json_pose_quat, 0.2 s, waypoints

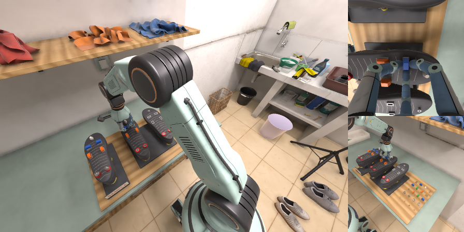R 517 150 174, -3 10 -99, 87 -49 -8, 15, tips 0 -16 144, 14 8 145, -12 7 144. Base. Camera 35 163 714, 53 -40 -75, -60 -80 0
{"arm": {"position": [0.517, 0.150, 0.174], "rotation": [0.051, -0.863, -0.503, -0.011], "gripper": 0.015, "thumb": [0.000, -0.016, 0.144], "index": [0.014, 0.008, 0.145], "middle": [-0.012, 0.007, 0.144]}, "base": [0.000, 0.000, 0.000]}

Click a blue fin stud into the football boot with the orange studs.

{"arm": {"position": [0.517, 0.150, 0.175], "gripper": 0.029, "thumb": [0.000, -0.023, 0.146], "index": [0.019, 0.011, 0.146], "middle": [-0.020, 0.011, 0.146]}}
